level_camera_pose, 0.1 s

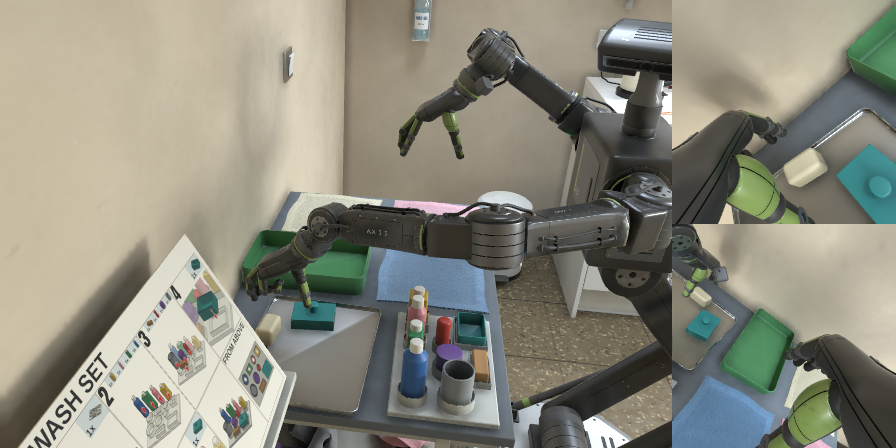R 206 475 1212, 0 100 0, -99 0 17, 96, tips 15 -12 123, 21 106 124, 4 106 125, -13 107 122, -28 104 102. L -103 713 1015, -1 100 0, 96 1 -28, 94, tips 15 8 124, 24 -102 125, 6 -102 125, -10 -40 66, -21 -39 60. Base. Camera 818, 0 47 88, 100 -1 0
R552619553500600500401500517096t500500500i500500500m500500500r500500500l500500500 L474678504499600500596501472094t500500500i500500500m500500500r500500500l500500500 B500500500

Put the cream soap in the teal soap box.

L470682504499600500596501473094r500499500l501500500
